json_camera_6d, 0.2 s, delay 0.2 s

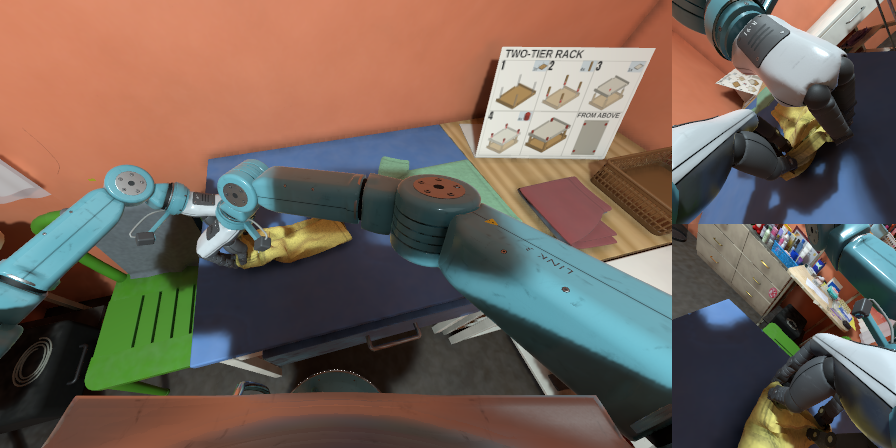R -223 84 535, 8 56 83, -97 25 -7, 0, tips 16 32 124, 21 46 124, 4 46 125. L -233 14 589, 16 53 84, -95 32 -2, 0, tips 16 -41 124, 22 -56 126, 4 -55 125. Base. Head 0 55. Camera 1316, 0 -57 -82
{"right": {"position": [-0.223, 0.084, 0.535], "rotation": [0.249, 0.793, -0.556, -0.965, 0.251, -0.073], "gripper": 0.000, "thumb": [0.016, 0.032, 0.124], "index": [0.021, 0.046, 0.124], "middle": [0.004, 0.046, 0.125]}, "left": {"position": [-0.233, 0.014, 0.589], "rotation": [0.277, 0.788, -0.550, -0.947, 0.321, -0.017], "gripper": 0.000, "thumb": [0.016, -0.041, 0.124], "index": [0.022, -0.056, 0.126], "middle": [0.004, -0.055, 0.125]}, "base": [0.000, 0.000, 0.000], "head": [-0.001, 0.959]}

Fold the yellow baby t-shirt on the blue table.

{"right": {"position": [-0.230, 0.089, 0.538], "rotation": [0.232, 0.797, -0.558, -0.972, 0.217, -0.093], "gripper": 0.000, "thumb": [0.019, 0.065, 0.109], "index": [0.018, 0.025, 0.113], "middle": [0.006, 0.035, 0.119]}, "left": {"position": [-0.239, 0.018, 0.591], "rotation": [0.277, 0.788, -0.549, -0.947, 0.321, -0.017], "gripper": 0.000, "thumb": [0.020, -0.073, 0.107], "index": [0.019, -0.031, 0.113], "middle": [0.004, -0.046, 0.120]}, "base": [0.000, 0.000, 0.000], "head": [-0.002, 0.958]}
